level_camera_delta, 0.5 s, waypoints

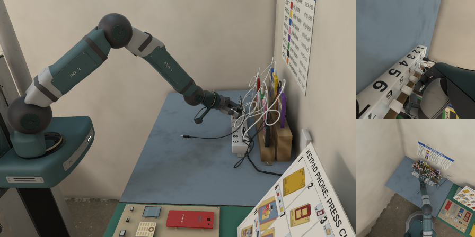R 200 539 1008, 81 52 -25, 24 10 97, 4, tips 18 33 107, 18 61 108, 6 43 74. Base. Camera 606, -5 46 89, 99 11 0

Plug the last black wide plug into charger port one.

R505501499500501500496t500504500i501494500m500500500 B500500500
